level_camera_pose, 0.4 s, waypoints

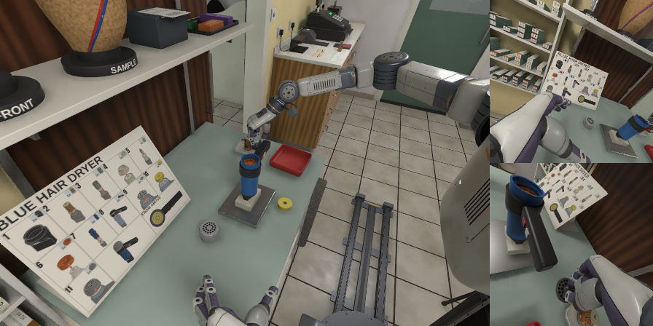R 65 568 798, 1 100 -1, -97 0 -24, 0, tips 15 37 124, 16 58 125, 7 45 62, -10 43 56, -22 42 51. L 4 455 202, 9 49 86, 99 0 -11, 96, tips 15 12 123, 21 -106 124, 4 -106 125, -13 -107 122, -28 -104 102. Base. Camera 688, 2 64 77, 100 -3 0
R516642449501600499403500476000t500500500i500500500m500500500r500500500l500500500 L501614300509549586599500489096t500500500i500500500m500500500r500500500l500500500 B500500500

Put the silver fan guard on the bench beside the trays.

R517664452500600500403500476000t501513495i502488496l501499501
